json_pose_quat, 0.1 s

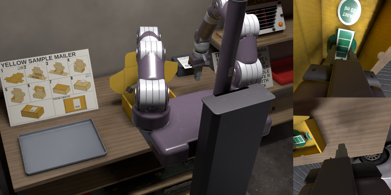R 456 -254 1011, 0 1 -100, -2 -100 -1, 0. L 481 16 893, 0 0 -100, -100 -1 0, 39. Base. Camera -860 650 2050, 72 -35 -60, -41 -91 3
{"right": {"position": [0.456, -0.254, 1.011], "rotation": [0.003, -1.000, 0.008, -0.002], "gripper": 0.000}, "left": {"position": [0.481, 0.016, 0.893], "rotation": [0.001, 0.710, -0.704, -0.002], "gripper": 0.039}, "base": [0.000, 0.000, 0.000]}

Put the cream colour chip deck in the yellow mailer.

{"left": {"position": [0.481, 0.017, 0.894], "rotation": [0.002, 0.710, -0.704, -0.002], "gripper": 0.052}}
